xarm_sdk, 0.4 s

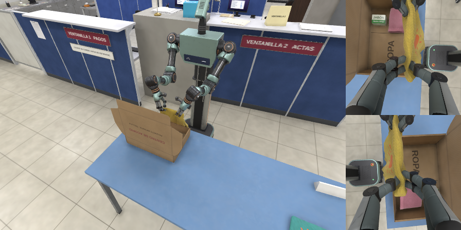R 594 -69 252, 6 40 -91, 100 -2 6, 0, tips 0 -13 145, 12 4 147, -12 6 145. L 595 59 251, 5 -41 -91, -100 -1 -6, 1, tips 0 18 144, 12 -1 147, -12 0 145. Base. Camera 1472 479 1122, -65 -35 -67, -46 89 -2
right.set_servo_cartesian([593.7, -69.3, 251.7, 176.3, -23.8, 90.3])
right.set_gripper_position(3)
right.move_thumb(0.0, -12.6, 144.6)
right.move_index(11.5, 3.7, 147.0)
right.move_middle(-11.5, 6.3, 144.7)
left.set_servo_cartesian([595.2, 58.9, 251.0, -176.5, -23.9, -90.9])
left.set_gripper_position(9)
left.move_thumb(0.0, 17.8, 144.1)
left.move_index(11.5, -1.3, 146.6)
left.move_middle(-11.5, -0.2, 145.0)
base.move(0.0, 0.0, 0.0)

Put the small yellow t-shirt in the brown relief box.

right.set_servo_cartesian([589.0, -69.8, 254.4, 176.1, -23.8, 90.3])
right.set_gripper_position(0)
right.move_thumb(0.0, 17.5, 126.4)
right.move_index(11.5, -23.3, 131.1)
right.move_middle(-11.5, -13.5, 133.3)
left.set_servo_cartesian([590.4, 58.3, 253.7, -176.3, -23.9, -91.1])
left.set_gripper_position(0)
left.move_thumb(0.0, -10.5, 129.4)
left.move_index(11.5, 23.4, 130.9)
left.move_middle(-11.5, 19.5, 132.8)
base.move(-2.0, -0.4, 0.0)
